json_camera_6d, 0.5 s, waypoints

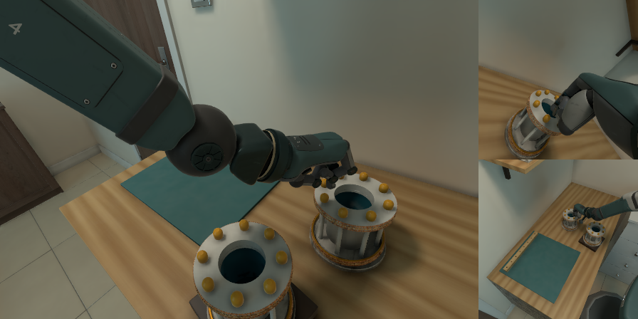R 145 40 389, 46 62 64, 85 -52 -10, 0, tips 21 44 80, 17 48 125, 6 44 74. Base. Camera 425, -13 -81 -57
{"arm": {"position": [0.145, 0.040, 0.389], "rotation": [-0.274, -0.588, 0.761, 0.847, -0.523, -0.099], "gripper": 0.000, "thumb": [0.021, 0.044, 0.080], "index": [0.017, 0.048, 0.125], "middle": [0.006, 0.044, 0.074]}, "base": [0.000, 0.000, 0.000]}

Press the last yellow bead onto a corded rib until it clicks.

{"arm": {"position": [0.137, 0.045, 0.388], "rotation": [-0.277, -0.588, 0.760, 0.849, -0.520, -0.093], "gripper": 0.000, "thumb": [0.022, 0.044, 0.080], "index": [0.017, 0.049, 0.125], "middle": [0.006, 0.044, 0.074]}, "base": [0.001, 0.000, 0.001]}
